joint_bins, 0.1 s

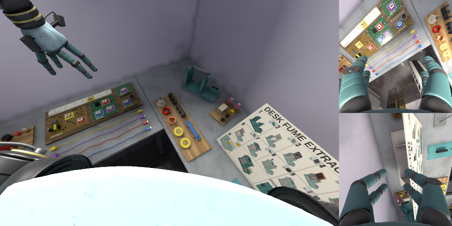R joints 96 118 -77 112 -86 108 58, 253 -548 321, 0 1 -100, -45 89 1, 36, tips 19 -26 131, 19 26 131, -19 26 131, -19 -26 131. L joints -6 113 21 107 116 -96 114, 396 387 384, 0 0 -100, 0 -100 0, 112, tips 19 66 131, 19 -66 131, -19 -66 131, -19 66 131. Torso joints 782. Base. Head 8 60. Camera 119 9 646, 50 7 -86, 14 -99 0

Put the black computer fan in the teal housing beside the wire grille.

114 138 132 121 131 119 122 82 128 128 128 128 128 128 128 128 128 128 128 128 128 128 128 128 128 128 128 255 128 128 128 128 128 128 128 128 128 128 128 128 128 128 128 128 128 128
